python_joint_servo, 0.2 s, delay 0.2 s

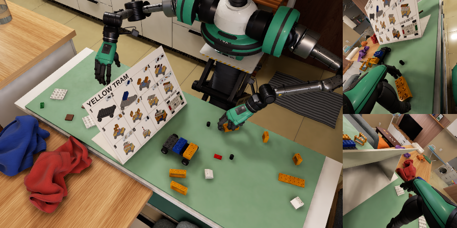R joints 30 68 -2 116 70 -81 12, 496 -342 185, 0 0 -100, 97 24 0, 96, tips 15 -12 123, 21 106 124, 4 106 125, -13 107 122, -28 104 102. L joints 23 83 -35 139 62 -45 11, 365 178 33, 0 0 -100, -69 72 0, 75, tips 15 -2 124, 24 -92 125, 6 -92 125, -10 -41 66, -21 -39 59. Torso joints 217. Base. Camera 1113 334 1017, -53 -33 -78, -53 85 0
right.servo_j([0.520, 1.181, -0.034, 2.018, 1.222, -1.408, 0.214])
right.gripper.move(0.096)
right.move_thumb(0.015, -0.012, 0.123)
right.move_index(0.021, 0.106, 0.124)
right.move_middle(0.004, 0.106, 0.125)
right.move_ring(-0.013, 0.107, 0.122)
right.move_little(-0.028, 0.104, 0.102)
left.servo_j([0.397, 1.445, -0.618, 2.431, 1.091, -0.786, 0.184])
left.gripper.move(0.075)
left.move_thumb(0.015, -0.002, 0.124)
left.move_index(0.024, -0.092, 0.125)
left.move_middle(0.006, -0.092, 0.125)
left.move_ring(-0.010, -0.041, 0.066)
left.move_little(-0.021, -0.039, 0.059)
torso.move(0.217)
base.move(0.000, 0.000, 0.000)

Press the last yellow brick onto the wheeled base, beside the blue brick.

left.servo_j([0.396, 1.439, -0.620, 2.428, 1.084, -0.787, 0.185])
left.gripper.move(0.065)
left.move_thumb(0.015, -0.009, 0.124)
left.move_index(0.024, -0.086, 0.125)
left.move_middle(0.006, -0.087, 0.125)
left.move_ring(-0.010, -0.041, 0.065)
left.move_little(-0.021, -0.040, 0.059)
